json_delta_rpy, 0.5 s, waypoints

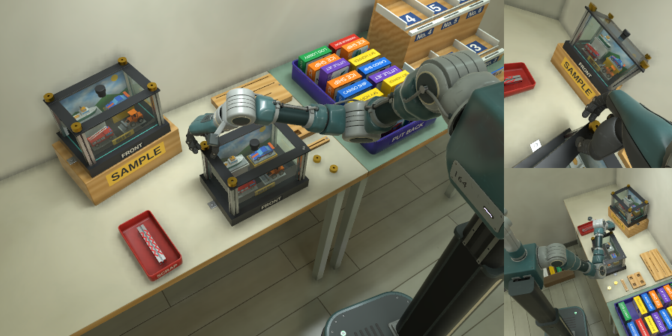R 467 -500 184, 1 0 -100, 67 -74 1, 35, tips 15 22 124, 24 72 125, 6 72 125, -10 41 66, -22 40 59. Base. Camera 642 318 1130, -23 -59 -78, -93 36 0

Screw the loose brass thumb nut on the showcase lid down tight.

{"arm": {"position": {"x": -30.4, "y": -43.1, "z": 0.2}, "rotation": {"roll": 0.2, "pitch": -0.1, "yaw": 1.2}, "grip": 0.35, "thumb": {"thumb_x": 0.2, "thumb_y": 0.3, "thumb_z": 0.0}, "index": {"index_x": -0.7, "index_y": -0.9, "index_z": -0.4}, "middle": {"middle_x": 0.0, "middle_y": -0.6, "middle_z": 0.0}, "ring": {"ring_x": 0.0, "ring_y": 0.3, "ring_z": -0.7}, "little": {"little_x": 0.5, "little_y": 0.1, "little_z": -0.9}}, "base": {"forward": -0.2, "left": -0.2, "turn_left": -0.2}}
